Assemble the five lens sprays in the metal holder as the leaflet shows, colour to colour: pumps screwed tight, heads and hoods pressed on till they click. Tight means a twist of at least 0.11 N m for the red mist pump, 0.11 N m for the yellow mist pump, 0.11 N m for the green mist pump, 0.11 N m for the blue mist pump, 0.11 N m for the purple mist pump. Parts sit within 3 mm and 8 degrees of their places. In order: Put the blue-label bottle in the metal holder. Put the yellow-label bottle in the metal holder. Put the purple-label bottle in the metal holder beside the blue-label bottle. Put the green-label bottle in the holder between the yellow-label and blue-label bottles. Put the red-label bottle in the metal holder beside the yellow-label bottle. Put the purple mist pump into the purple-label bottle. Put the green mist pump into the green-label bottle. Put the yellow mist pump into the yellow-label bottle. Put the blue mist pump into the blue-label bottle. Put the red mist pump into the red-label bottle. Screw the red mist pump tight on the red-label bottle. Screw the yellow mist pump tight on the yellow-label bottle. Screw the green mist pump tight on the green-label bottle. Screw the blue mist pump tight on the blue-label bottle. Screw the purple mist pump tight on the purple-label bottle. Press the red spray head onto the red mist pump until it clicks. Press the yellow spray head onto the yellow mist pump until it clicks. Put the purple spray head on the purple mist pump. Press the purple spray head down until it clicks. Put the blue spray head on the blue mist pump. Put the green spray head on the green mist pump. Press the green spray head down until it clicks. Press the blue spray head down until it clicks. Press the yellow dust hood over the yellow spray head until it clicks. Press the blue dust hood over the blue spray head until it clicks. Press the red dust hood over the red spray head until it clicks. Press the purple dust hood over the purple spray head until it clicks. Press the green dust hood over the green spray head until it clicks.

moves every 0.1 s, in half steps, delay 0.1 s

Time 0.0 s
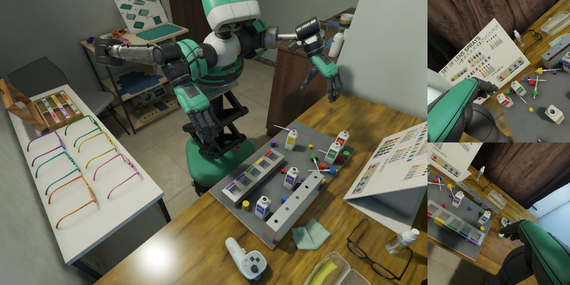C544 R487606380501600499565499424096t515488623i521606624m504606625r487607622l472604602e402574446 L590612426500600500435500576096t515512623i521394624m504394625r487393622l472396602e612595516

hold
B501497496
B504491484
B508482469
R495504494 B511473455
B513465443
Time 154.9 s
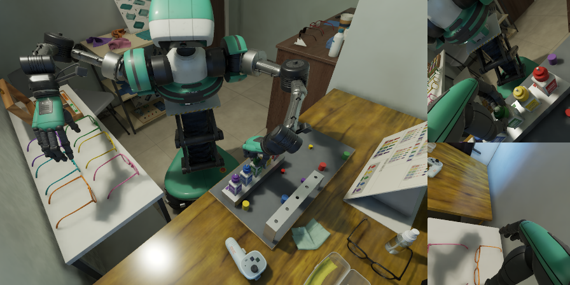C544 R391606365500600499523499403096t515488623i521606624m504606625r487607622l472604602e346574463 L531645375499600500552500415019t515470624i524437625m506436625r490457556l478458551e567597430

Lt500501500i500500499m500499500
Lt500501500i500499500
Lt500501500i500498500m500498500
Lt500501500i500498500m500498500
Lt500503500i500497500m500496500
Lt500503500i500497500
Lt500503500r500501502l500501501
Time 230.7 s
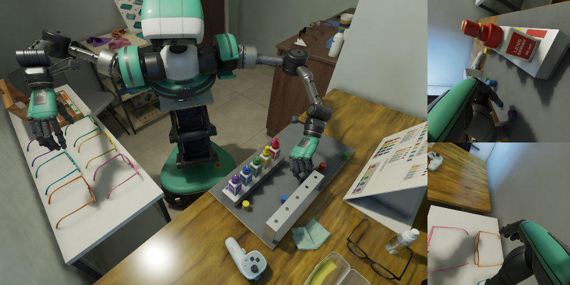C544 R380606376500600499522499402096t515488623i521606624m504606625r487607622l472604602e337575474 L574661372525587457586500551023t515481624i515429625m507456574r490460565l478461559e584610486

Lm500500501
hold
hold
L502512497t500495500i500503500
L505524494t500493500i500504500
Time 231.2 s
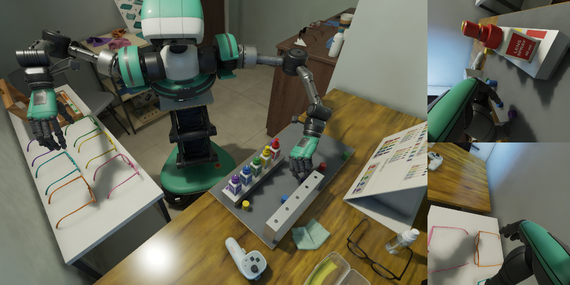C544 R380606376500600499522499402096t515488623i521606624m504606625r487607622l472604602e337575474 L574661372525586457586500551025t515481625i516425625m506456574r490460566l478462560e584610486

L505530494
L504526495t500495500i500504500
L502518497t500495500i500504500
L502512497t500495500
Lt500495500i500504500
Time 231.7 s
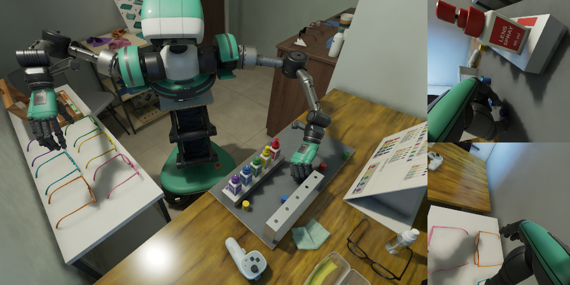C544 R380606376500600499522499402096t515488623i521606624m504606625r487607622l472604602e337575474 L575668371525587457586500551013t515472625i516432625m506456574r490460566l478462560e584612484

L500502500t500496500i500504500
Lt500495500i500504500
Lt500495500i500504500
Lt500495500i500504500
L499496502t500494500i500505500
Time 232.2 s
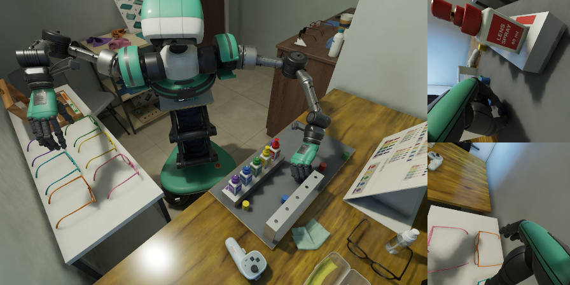C544 R380606376500600499522499402096t515488623i521606624m504606625r487607622l472604602e337575474 L575668370525586456586500551004t515465625i516436626m506456574r490460566l478462560e584613484

L497470508t500497499i500503499
L486442509t501493497i501507498m500500498r500500498l501499499
L453424500500502500500t501495497i501505498m500500497r500500497l501499497
L414424485500506500500t501495498m500500497r500500497
L389432475500510500500i500504499m500500497r500500497l500500497e495484464
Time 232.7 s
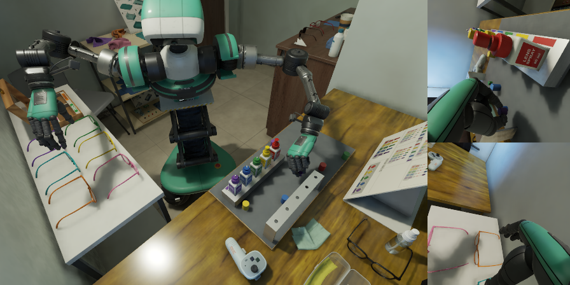C544 R380606377500600499522499402096t515488623i521606624m504606625r487607622l472604602e337575474 L568656371525587456587500550002t515464624i516438625m507456572r490460564l479461558e584610485

L380438470500514500500m500500497r500499498l500499498
L376442469500514500500
L374444471500514500500
L374446471500514500500e474484428
L377448471500514500500e469480427
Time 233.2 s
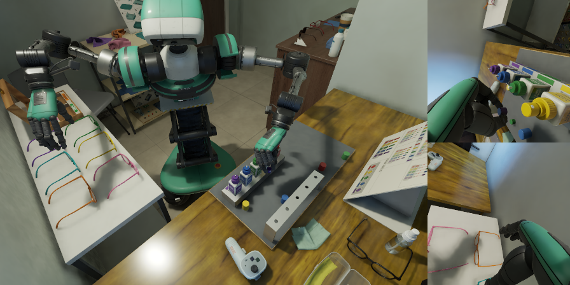C544 R380606376500600499522499402096t515488623i521606624m504606625r487607622l472604602e337575474 L536641364520586454592500539002t515464624i515437625m507456569r490459561l479460555e581607472

L388458473500512500500e465482429
L402474477500508500500e467490440
L432496484499506502500e476496459
L462514491
L485514496
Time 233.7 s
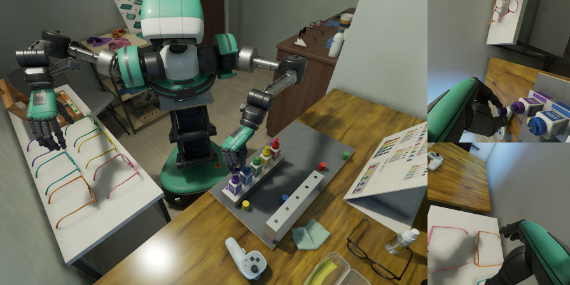C544 R380606376500600499522499402096t515488623i521606624m504606625r487607622l472604602e337574474 L512635358516587453595500531002t515464624i515437625m507456569r490459561l479460555e573604455

L496506499
Lt500496499r500499499
hold
hold
L503504502496500502500
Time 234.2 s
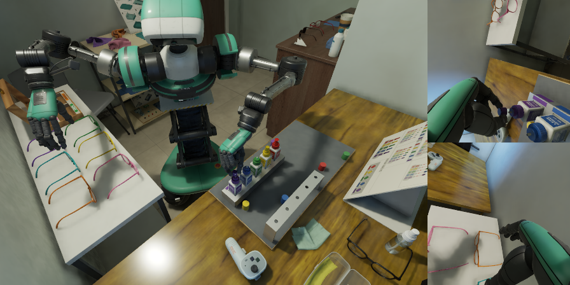C544 R380606376500600499522499402096t515488623i521606624m504606625r487607622l472604602e337575474 L510636358515587452595500531002t515464624i515437625m507456569r490458561l479460555e573604455

L508508503495500504500
L506508502496500505500
L502506501
L500506500
L500506500
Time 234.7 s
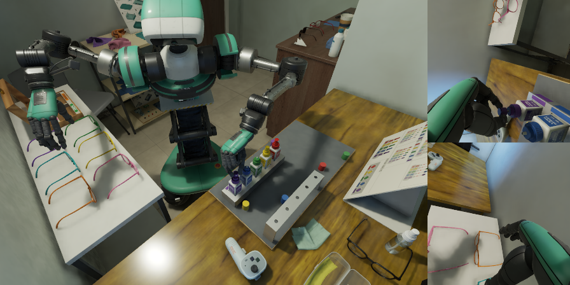C544 R380606376500600499522499402096t515488623i521606624m504606625r487607622l472604602e337575474 L511638358513586450595504531002t515464624i515437625m507456569r490458561l479460555e574606456

L500504500
hold
hold
Lt500494498i501506498
L500504500t501491497i502509497m500500498r499500498l500500498
L500508500m500500497r499500497
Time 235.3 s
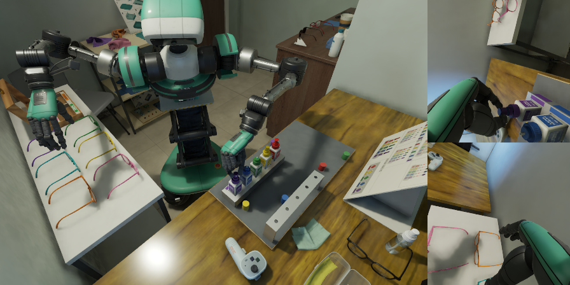C544 R380606376500600499522499402096t515488623i521606624m504606625r487607622l472604602e337575474 L511638358513586450595503531002t515464624i515438625m507456569r490458561l479460555e574606457

L502512501m500500497l500499498
L502514501t502490497i501509497m500500497r500499498l500499498
L502518501t502488497i501511497r500499498
L502522501t504486496i502513496m500499498
Lt504484495i502515495r500499499l500500499
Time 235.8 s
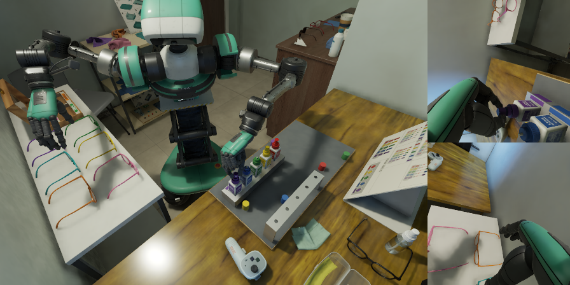C544 R380606377500600499522499402096t515488623i521606624m504606625r487607622l472604602e337575474 L511640358513585449595504531001t513463624i515438625m507456564r490458557l478458552e574607457

Lt504484494i503517494
L502506501501500498500t504482493i503519493
hold
L501506498
L500500500
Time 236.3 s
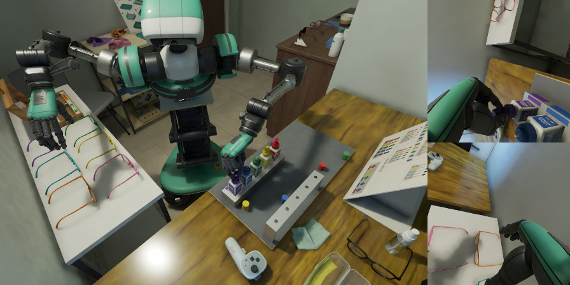C544 R380606377500600499522499402096t515488623i521606624m504606625r487607622l472604602e337575474 L511641358513585450595504531000t514462624i516440625m507455563r490457556l478458551e574607457

L502494501500500500500
L502494501
Lt502485494
hold
hold
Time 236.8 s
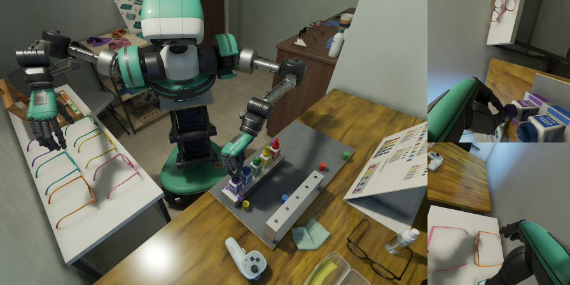C544 R380606376500600499522499402096t515488623i521606624m504606625r487607622l472604602e337575474 L511640358513585450595504531000t515457623i516443624m507455563r490457556l478458551e574607457

hold
hold
hold
L499498502500500493500
L496496502498500486500
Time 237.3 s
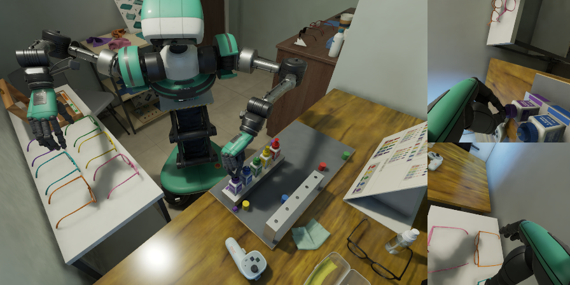C544 R380606376500600499522499402096t515488623i521606624m504606625r487607622l472604602e337575474 L511640358513585450595504531000t515457623i516443624m507455563r490457556l478458551e574607457

L494494501498500483500
L496494502498500483500t501486494i503517493
L496494502500500483500
L496496502500500483500
L496496502498500483500
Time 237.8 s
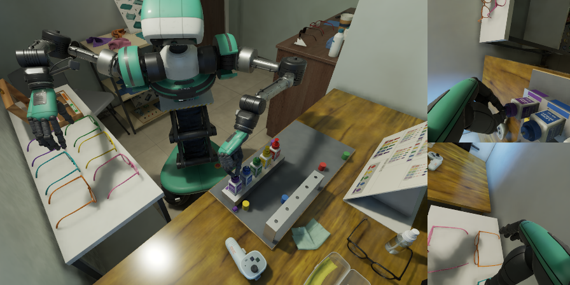C544 R380606376500600499522499402096t515488623i521606624m504606625r487607622l472604602e337575474 L511639358524582449595491531000t515457623i516442624m507455563r490457556l478458551e573605454

L496496502498500483500t503488495i502511495
L496496502499500484500t503488495
L496496502499500484500t501503503i499497503m499501511r500503510l501503509
hold
Lt501501502i500501501
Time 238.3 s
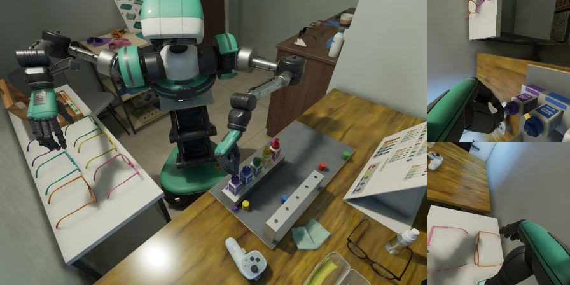C544 R380606376500600499522499402096t515488623i521606624m504606625r487607622l472604602e337575474 L510638358536577448592478531000t514455622i516445624m507456566r490458559l478460553e570602451

Li501505500
Lt501498499i501505499
Lt502489496i502511496m500500499r500500498l500499498
L500496500t502484494i502515494m500500497r500500497l501500497
L500492500t501494498i501505498r500500497l501499497
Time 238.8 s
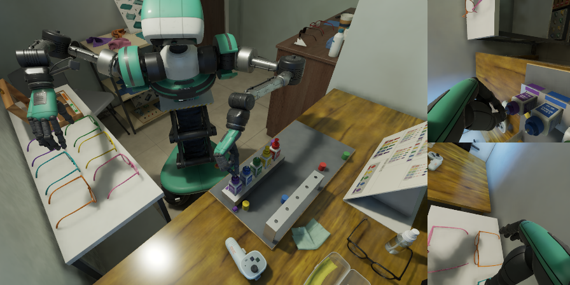C544 R380606376500600499522499402096t515488623i521606624m504606625r487607622l472604602e337575474 L510638359537577447592477531000t515457624i517447626m506456574r490460566l478461559e570602451

Lt501496499i501503499m500500497r500500497l501499497
L499496502t501497499m501500497r500500497
Lm501500497r500499498l500499498
Lm500500498
hold
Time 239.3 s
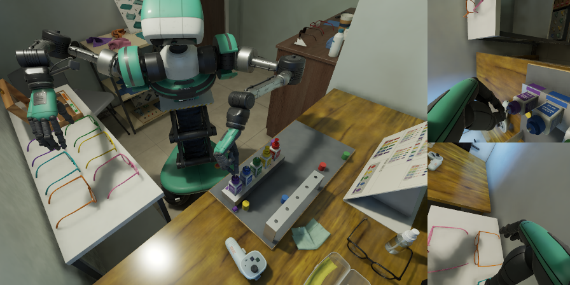C544 R380606376500600499522499402096t515488623i521606624m504606625r487607622l472604602e337575474 L510637359537577447592477531000t514457624i517446626m507456569r490460561l479460555e570602451

L500498500t501500499i500501499m500500501r500500501l500500501
Lt501508500i499494500m500500504r500500502l501501503
L500496500t501514500i499489500m500500506r500499504l500501504
L500496500t500514500i498489500m500500502l500501504
L499484492502490501500i499493500m500500502r500500502l500500502
L496472482502478504500t500503500r500501501l500500501
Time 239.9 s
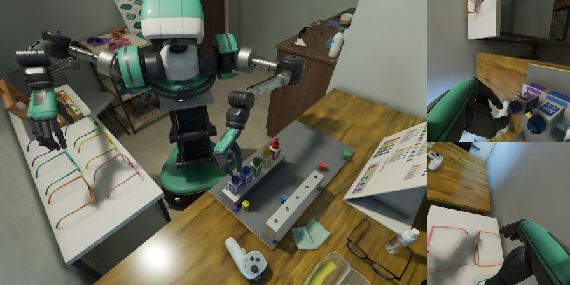C544 R380606376500600499522499402096t515488623i521606624m504606625r487607622l472604602e337575474 L510636358537577447592477531008t515469624i516437625m506456573r490458564l479461558e570601451

L490470463502456507500r500501501
L488482446502432511500m500500501r500501501
L487502443502418514500e434480441
L490518453501412516500
L495528464496410515500
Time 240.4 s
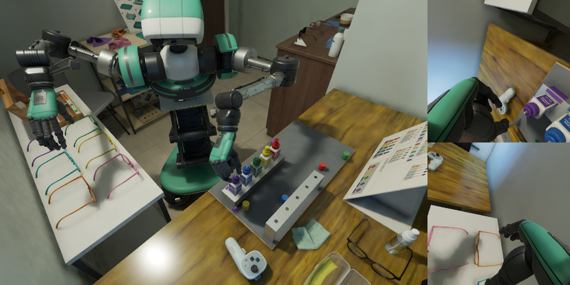C544 R380606376500600499522499402096t515488623i521606624m504606625r487607622l472604602e337575474 L508632349549582470571482568012t515472624i515434625m506456574r490460566l478461559e559597440

L496536472494410515500
L500542477492408514500
L500546480490408513500e426514462
L500552483487408510500e421518466
L501558486486408509500e414528468
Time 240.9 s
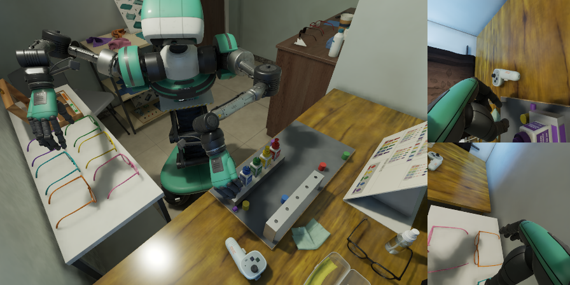C544 R380606376500600499522499402096t515488623i521606624m504606625r487607622l472604602e337575474 L508642343545589508500491600012t515472624i515434625m506456574r490460566l478461559e541600429

L501560488485416506500e412534471
L501562488488428503500e412534481
L503556492490450500500
L504548501494472498500
L505530504
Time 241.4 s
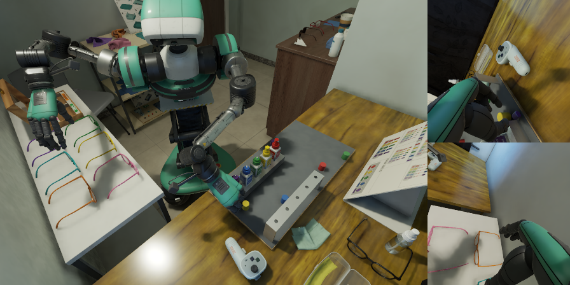C544 R380606376500600499522499402096t515488623i521606624m504606625r487607622l472604602e337575474 L507658340528593524437499578012t515472624i515434625m506456574r490460566l478461559e520607423

hold
L500502500500500500500
hold
hold
hold
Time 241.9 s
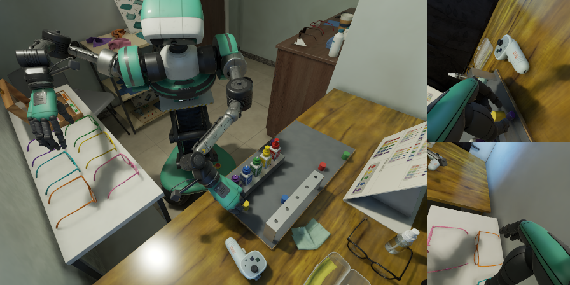C544 R380606376500600499522499402096t515488623i521606624m504606625r487607622l472604602e337575474 L508662341527593525433500574012t515472624i515434625m506456574r490460566l478461559e518609423

hold
L502512504499500502500
L504524505500500503500
L504530505
L505526504
L503520502
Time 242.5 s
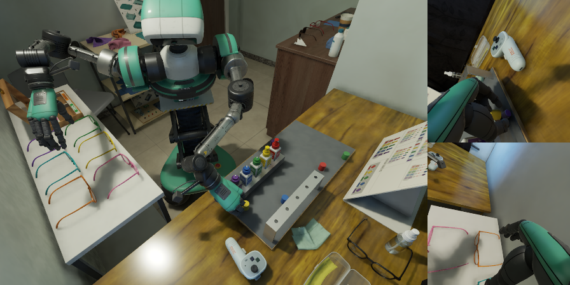C544 R380606376500600499522499402096t515488623i521606624m504606625r487607622l472604602e337575474 L508666341526593525433499574012t515472624i515434625m506456574r490460566l478461559e519611423

L502512501
hold
hold
Lt500498500i500502500
L502502501t500496500i500504500
Lt500496500
